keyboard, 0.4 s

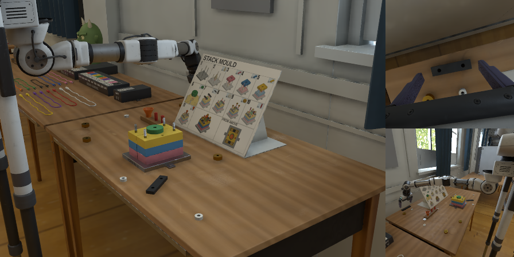R 39 505 1861, 27 95 17, 54 0 -84, 110. Base. Camera 564, -1 33 94, 100 2 0

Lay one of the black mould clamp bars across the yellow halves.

> f35
